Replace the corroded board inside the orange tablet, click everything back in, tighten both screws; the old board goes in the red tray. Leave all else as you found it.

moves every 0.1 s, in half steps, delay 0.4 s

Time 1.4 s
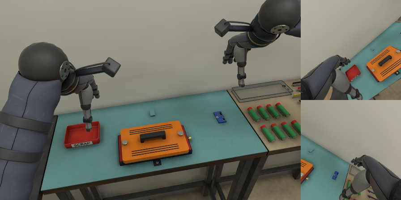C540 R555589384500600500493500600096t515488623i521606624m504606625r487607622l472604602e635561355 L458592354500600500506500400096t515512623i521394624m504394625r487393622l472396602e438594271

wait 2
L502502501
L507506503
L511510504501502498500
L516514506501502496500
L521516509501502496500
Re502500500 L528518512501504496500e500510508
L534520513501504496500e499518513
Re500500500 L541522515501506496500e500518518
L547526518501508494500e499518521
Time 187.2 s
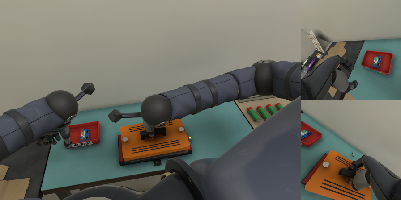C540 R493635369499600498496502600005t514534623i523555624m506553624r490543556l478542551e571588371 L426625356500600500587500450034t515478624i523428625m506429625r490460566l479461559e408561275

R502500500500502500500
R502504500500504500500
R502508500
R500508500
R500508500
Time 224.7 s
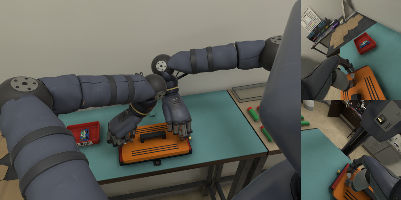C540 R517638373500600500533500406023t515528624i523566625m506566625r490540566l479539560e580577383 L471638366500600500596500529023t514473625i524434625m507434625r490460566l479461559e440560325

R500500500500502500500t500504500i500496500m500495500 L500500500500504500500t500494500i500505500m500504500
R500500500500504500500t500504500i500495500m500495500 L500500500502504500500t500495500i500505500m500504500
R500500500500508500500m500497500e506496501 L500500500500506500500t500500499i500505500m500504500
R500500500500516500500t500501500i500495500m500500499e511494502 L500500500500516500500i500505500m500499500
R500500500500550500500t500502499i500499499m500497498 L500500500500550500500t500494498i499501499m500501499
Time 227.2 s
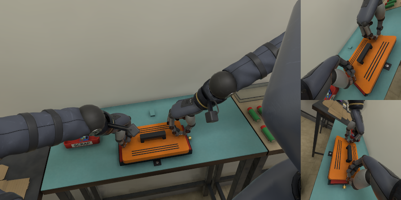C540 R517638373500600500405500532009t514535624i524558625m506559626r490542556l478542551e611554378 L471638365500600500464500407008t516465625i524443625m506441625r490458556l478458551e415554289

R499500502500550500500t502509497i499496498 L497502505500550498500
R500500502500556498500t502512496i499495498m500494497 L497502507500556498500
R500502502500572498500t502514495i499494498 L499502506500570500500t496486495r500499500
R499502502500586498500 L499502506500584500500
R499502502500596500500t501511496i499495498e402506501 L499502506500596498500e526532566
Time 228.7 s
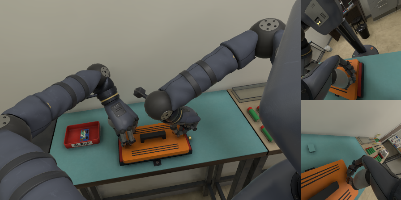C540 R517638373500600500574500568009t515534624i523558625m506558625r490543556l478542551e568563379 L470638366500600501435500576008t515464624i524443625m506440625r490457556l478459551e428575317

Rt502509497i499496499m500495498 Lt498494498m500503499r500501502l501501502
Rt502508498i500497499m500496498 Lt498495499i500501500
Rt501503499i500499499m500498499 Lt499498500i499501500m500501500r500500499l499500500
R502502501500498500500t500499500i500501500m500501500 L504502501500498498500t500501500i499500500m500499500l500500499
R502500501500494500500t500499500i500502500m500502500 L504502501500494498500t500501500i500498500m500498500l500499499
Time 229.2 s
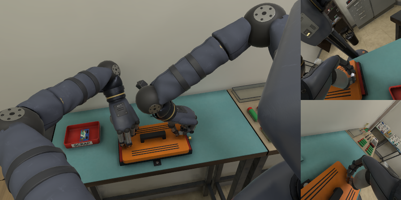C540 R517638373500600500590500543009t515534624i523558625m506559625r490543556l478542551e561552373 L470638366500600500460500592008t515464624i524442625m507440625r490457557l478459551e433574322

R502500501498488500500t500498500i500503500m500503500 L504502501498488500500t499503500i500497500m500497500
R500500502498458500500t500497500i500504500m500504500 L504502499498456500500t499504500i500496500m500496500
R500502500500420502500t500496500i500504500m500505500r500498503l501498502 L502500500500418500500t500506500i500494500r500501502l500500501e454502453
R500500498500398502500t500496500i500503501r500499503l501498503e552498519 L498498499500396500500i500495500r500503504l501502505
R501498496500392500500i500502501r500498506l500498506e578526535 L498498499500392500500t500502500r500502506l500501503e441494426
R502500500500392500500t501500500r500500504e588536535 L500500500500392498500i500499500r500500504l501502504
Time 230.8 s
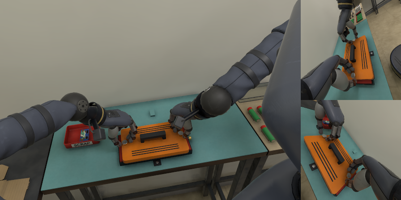C540 R517638373500600500438500578023t515528624i524566625m507566625r490541565l479539559e599552379 L471638366500600500420500441023t515472625i524434625m507434625r490460565l479461559e412565289

R500500500498452500500 L498500500500450500500e488538495
R498500500498460500500 L499498502500458500500e489538498
R500498500500468502500e471454482 L499500502500468500500
R501502496500472500500e458446479 L500500500500472502500e497526505
R500500500500474500500e454450478 L500500500500474502500
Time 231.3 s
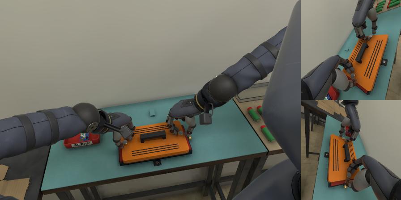C540 R517638373501600500409501542023t515528624i524566625m507566625r490540566l479539560e607548377 L471638366500600500454500411023t515472625i524434625m507434625r490460566l478461559e413558288

R497498505502476501500 L500500500500474500500e497526507
R497498505502476501500 L500500500500474500500
R504502501498474500500 L502500501500474500500
R504502501500470500500e556592528 L504498501500470500500
R502500500500452500500e543614527 L502500500500454500500
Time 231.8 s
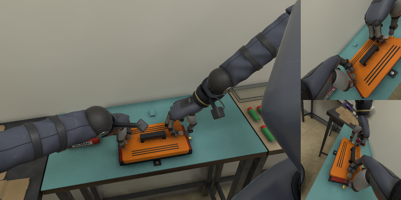C540 R517638372501600499400501508023t515528624i524566625m507566625r490540566l479539560e599536372 L471638366500600500488500401023t515472625i524434625m507434625r490460566l478461559e412566288

R500500498500436500500e528628524 L498502499500436500500
R500500502500424500500 L500502500500426500500
R503502503500410500500 L502500501498412500500e543502578
R500500500500398500500 L500500500498398500500e561492590
R500500498500392500500 L500500500499392502500
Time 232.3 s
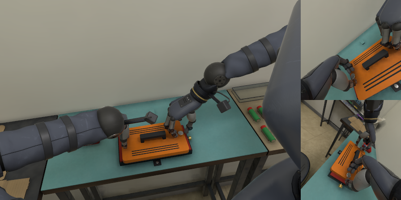C540 R517638373501600500402501479023t515528624i524566625m507566625r490540566l479539560e612557379 L471638366500600500519500402023t515472625i524434625m507434625r490460566l478461559e413569293

R498500499500390500500 L500500500499392502500e568490578
R498502500502392500500 L502502500498392500500e574460569
R500500500502398500500 L500498500498398500500e573442555
R500500500502418500500 L502496500498418500500e556454536
R500500500501444498500e447488494 L502498500498444500500e538466520
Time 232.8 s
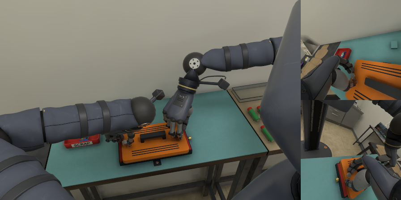C540 R517638373500600500451500413023t515528624i524566625m507566625r490540566l479539560e602576383 L471638366501600501586500448023t515472625i524434625m507434625r490460566l478461559e425570313

R500500500503470497500 L500500500498472500500
L498500500500490500500
hold
hold
R500500500500502500500t500505500i500495500m500495500 L500500500500502500500t500494500i500504500m500505500
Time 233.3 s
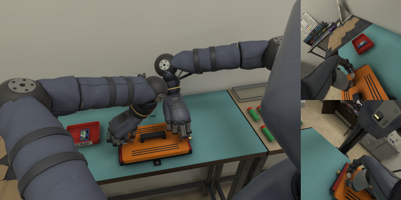C540 R517638373500600499528499404023t515528624i524566625m507566625r490540566l479539560e581577383 L471638366500600500597500525023t515472625i524434625m507434625r490460566l478461559e440560325

hold
R500500500500504500500i500494500m500495500 L500498498500504500500t500494500i500504500m499505500
R500500500500504500500t500504500i500494500m500495500 Lt500497500i500504500m499505500
R500500500500506500500t500504500i500494500m500497500 L500500500500506500500t500500499i500504501m500505500
R500500500500516500500t500501500i500498499m500499499 L500500500500516500500i500504500m500501499
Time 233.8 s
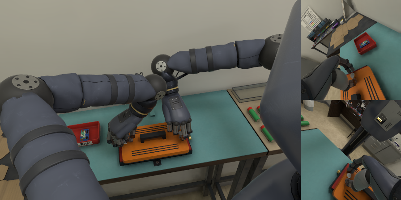C540 R517638373500600500532500405021t515529624i524565626m507565625r490540566l479539560e580576383 L471638366500600500596500529021t515471625i524435625m507435625r490460566l478461559e441559326

R500502502500550500500t501509497i499495498m499495497r500500499l500500499 L500500500500550500500i500506500
R500502502500586500500t502518493i498491496m499490495r500500497l501500497e573498505 L500500502500586500500i500507500e472474470
R500500500500604500500 L502500500500604500500t500494499i499502499m500504499
R500498500500608500500t503517494i497489496m499490496r500500497l501500497e598486497 L501500498500608500500t501484495i498505497m500508497r500500498l500500498e452476446
R500500500500608502500t503520492m499489495r500500497l501500497 L500500498500608500500t502476491i497509495m499512495r500500497l501500497
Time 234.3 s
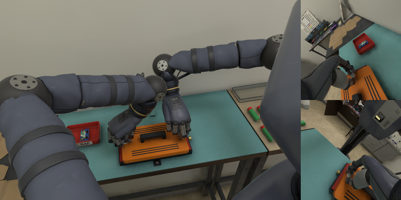C540 R517638373501600500526500403011t515533625i524558626m507560626r490540566l479539560e582576383 L471638366500600500597500523012t515468624i524441626m506441626r490460566l478461559e440559325

R500500500500606502500t504522491i497488495m499488495r500500497e587466485 L500500498500606500500t501476491i498511495m499512495r500500497
R498498500500600502500t503522491i498487495r500500497l500500498 L500500498500598500500i498511495m500512494r500500497l501499498
R498500500500592500500r500500497l500500498e539434483 L498502499501590498500t499481493i498509496m500512494r500500497l500500498e438526420
R498500500500576500500e512418483 L496504501501576498500t501485494m500512495r500500497l500500498
R498500500500558500500r499501498l500501498 L496504501502558500500t502484493i498507497m499512494r500500497l500500498
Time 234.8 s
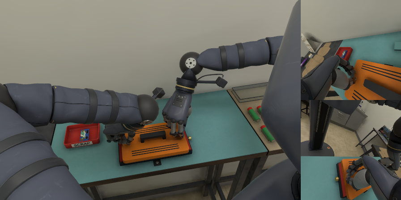C540 R517638373501600500441501419008t515535624i524558625m506559625r490540562l479539556e604574383 L471638366500600500578500438007t517465624i523444625m506442625r490460564l479461558e429553313

R498500500499546502500 L496504501500544500500
R499500502499542502500e471430482 L496504501500540500500t501482492i498508497m500513494r500499498l500499498
R498500500500540500500r500501499l500501499e474446486 L496504501500540500500
R498500499500540498500e495488497 L496506501500540498500
R498502500498542499500e517534510 L496506501498540499500r499499498l500499498
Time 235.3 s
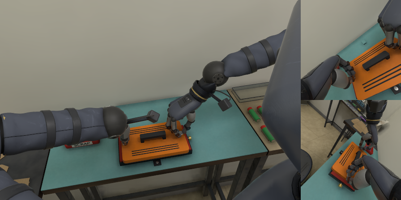C540 R517638373501600500402501482006t514536623i525557625m505558625r490540558l479539553e612557379 L471638366500600501514501401000t516460622i523448624m506442626r490460560l479460554e417556295

R499502502498544500500m501489494r500502499l500501500e524558515 L496506501498542500500
R499502502500546500500t506518493i497491496m501490495e520566516 L496506501498544500500
R499502502500548500500t505513496i497493497m501493496r500501500e508560515 L496506501500544500500r500498499
R499502502500548500500t505510497i497494498m500493497r500500501l501500501 L495506503500544500500e494516499
R500504502500548498500t502506499i499497500r500499502l501499502 L495506505500546500500e478558493
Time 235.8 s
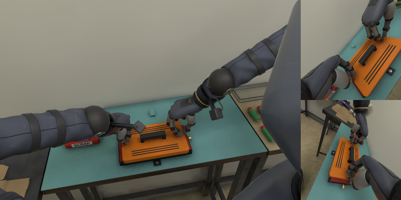C540 R517638373501600499402501520006t513536623i525556625m505558625r490541556l478541551e610550377 L471637366500600500476501403000t516460623i523449624m506442626r490459558l478459552e415554290

R500506502500550498500 L495506503500546498500e473578490
R500506502500550498500t503508497i500496498m499493497r500500502 L495506503498548499500
R502506501500552498500t504509496 L497506505498552500500
R502508501498566499500t504511496i499496498m500492496 L497506505500566500500
R502506501498582499500e419510507 L497506505500580498500
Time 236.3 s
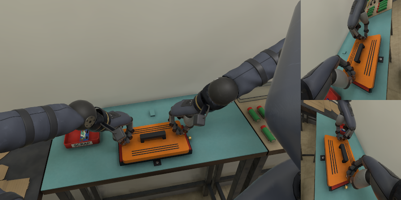C540 R517638373499600500419500558000t513540622i523553624m506558625r490542557l479541552e610561380 L471637365500600501439500421000t516461623i523449624m507442626r490457556l478458551e414555289

R500506502497596497500t504512495i498495498m500491496r500500499e404506504 L497506505500592498500
R500508502499604496500t505513495i498494498e395506498 L497506505500600500500
R502508501499608496500t506515494m499490495l500501499e402516494 L499506504500606500500
R504508501498610499500e416526491 L499506506498608500500
R504508499497610497500t508517493i499494497m499489494r499501498e423510486 L499506506498608500500
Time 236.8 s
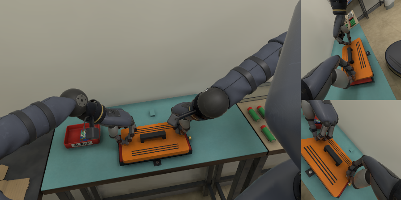C540 R517637373499600500462500593000t511540622i523552624m507558625r490542559l479541553e597564382 L471637365500600500406500466000t517461623i523449624m507442626r490457556l478458551e413569292

R505508497497608497500e429478478 L501506504498608500500
R505506497497594497500t511518493m498488494l500500499e443464477 L501506504498594500500
R504506493497570497500e449438467 L500506502498570500500
R503506493498544499500e456428463 L499506502500542500500
R503504493 L498506500500518500500
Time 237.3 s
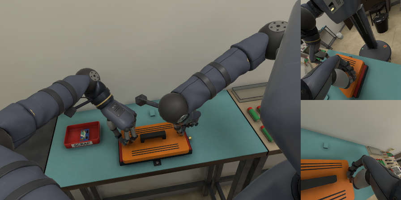C540 R516638373498600501555500584000t506541621i523549623m507558625r490543558l478542552e573566380 L471637365500600501418500558000t519460623i523447624m507443626r490457556l478458551e424574312

R503504493496506499500
hold
Rm499488495r500500499 Lt496482492
Rt514511496i500501500m499490496r500499500 Lt495486494i499507497m499508495r500500501l500500501
Rt511499501i501509502m500499499r500500503l500499501 Lt493498498i500498499m500499497r500501502l501502502
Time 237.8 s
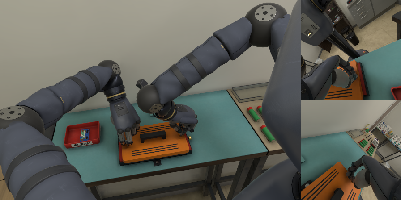C540 R517638374499600502590500544000t502544620i522547622m506558624r490543556l478542551e562552373 L471637366501600500460500592000t524460622i523446625m506445625r490457556l478458551e433574322

Rt508486504i502516504m500508501r500499504l500499505 Lt491511502i501488501m500490500r500502506l501502504
Rt508482504i501520504m500510501r500498508l501498507 Lt491515502i501486501m500488500r500502509l501502507
Rt510480504i501518502m500510501 Lt494516503i501485502m500489502
Rt510483503i500508501m500504501l501499504 Lt497510501i500494501m500495501
Rt505495501i500502500m500501500r500500502 Lt500502500i500499500l500500502
Rt500501500
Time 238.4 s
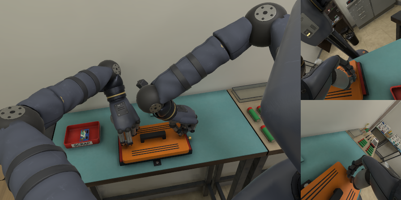C540 R517638373500600501590500543005t507540621i524558624m507562624r490542560l478540554e562552373 L471638366500600500460500592010t518465623i523440624m506439624r490459560l479460554e433574322

Rt498504500 Lt501498500
Rt499503500
R500492500 L500492500
R500478500e503482493 L500478500
R502466500 L500466500
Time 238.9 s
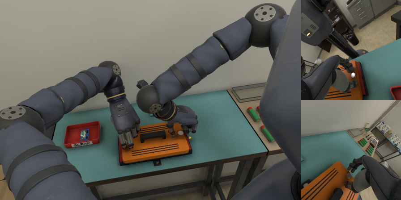C540 R517638373500600500590500543030t516523625i524568625m507569625r490540566l479539560e562552373 L471638366500600500460500592029t515476624i523431625m506431626r490459566l479461559e433574322

R501462498 L500464500
R514460497500480500500 L488460495500478502500
R532456496500446500500 L472456486500446500500e456476453
R552454492500426500500 L453452476500426500500e438476428
R565454489500420500500 L439454469500420500500e431480409
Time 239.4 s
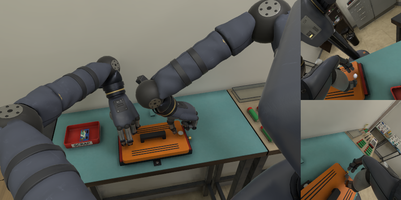C540 R517633373500600500590500543028t515525625i524568625m507569625r490540566l479539560e562549372 L471633366501600500460500592028t515475625i523431625m506431626r490459566l479461560e433572321

R563458489500418500500 L442460471500420500500e436488404
R552466492500420500500 L454466478500420500500e447490406
R532480495500440498500 L472478488500440498500e465494430
R514492497500472498500 L488490495500472498500e487494470
Le499496494
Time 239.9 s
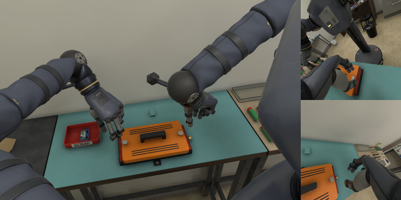C540 R529622371499600500554500584028t515525625i524568625m507569625r490540566l479539560e579538372 L460621361500600500418500557028t515475625i523431625m506431626r490459566l479461560e421567307

L499502502500500500500
hold
hold
hold
hold
